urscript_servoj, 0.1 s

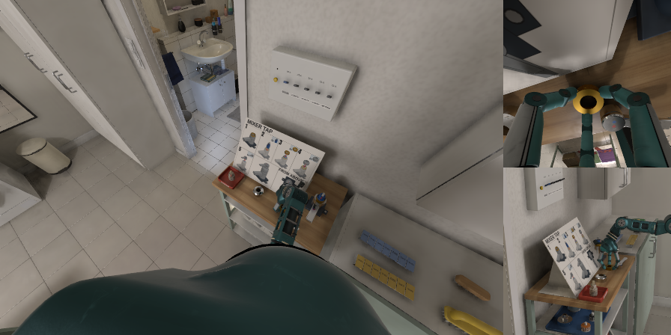R joints 1 10 87 21 -63 146, 502 29 897, 0 0 -100, -88 -48 0, 40, tips 0 -26 152, 26 15 152, -26 15 152. Torso joints 825. Base. Camera 99 29 1712, 55 23 -80, 39 -92 0
servoj([0.0150, 0.1818, 1.5147, 0.3677, -1.0949, 2.5543])
rq_move(185)
set_thumb([0.000, -0.026, 0.152])
set_index([0.026, 0.015, 0.152])
set_middle([-0.026, 0.015, 0.152])
set_torso([0.825])
set_base([0.000, 0.000, 0.0000])

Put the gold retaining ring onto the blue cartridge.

servoj([0.0150, 0.1818, 1.5405, 0.3632, -1.1187, 2.5645])
rq_move(211)
set_thumb([0.000, 0.006, 0.133])
set_index([-0.015, -0.009, 0.123])
set_middle([0.014, -0.008, 0.123])
set_base([0.000, 0.000, 0.0001])
